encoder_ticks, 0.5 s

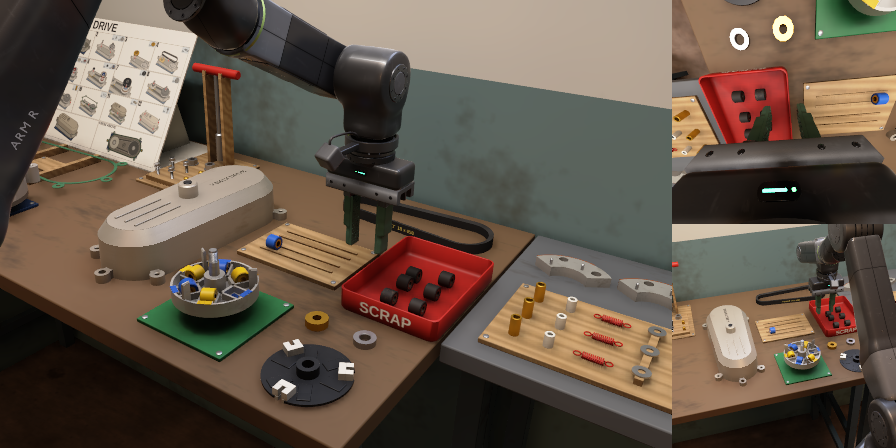R joints 32 54 61 0 65 0, 558 -385 90, 0 0 -100, 53 85 0, 36. Torso joints 489. Camera -243 -365 497, 90 3 -43, 4 -100 2
2409,2665,2738,2048,2791,2052,36,489

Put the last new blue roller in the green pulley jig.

2276,2687,2693,2049,2814,2179,36,489
